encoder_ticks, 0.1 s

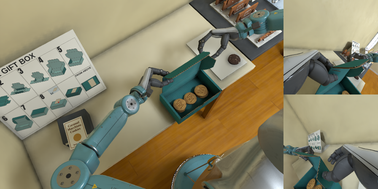R joints 104 56 -127 94 11 36 141, 490 -155 158, -36 84 -41, 92 38 -5, 36, tips 15 22 124, 21 72 126, 4 73 125. L joints 87 49 -103 107 135 -5 17, 485 31 158, -25 -88 -41, -97 25 5, 3, tips 15 -29 124, 22 -48 125, 4 -47 125. Torso joints 293. Base. Camera 162 284 900, 38 -16 -91, -50 -86 -6
3234,2689,603,3113,2170,2452,3653,36,15,22,124,21,72,126,4,73,125,3034,2607,873,3268,3582,1993,2242,3,15,-29,124,22,-48,125,4,-47,125,293,0,0,2048

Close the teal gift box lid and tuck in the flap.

3228,2679,617,3156,2179,2398,3648,35,15,21,124,21,72,126,4,73,125,3031,2607,877,3267,3581,1990,2240,0,13,-45,119,20,-39,120,5,-42,122,293,0,0,2048
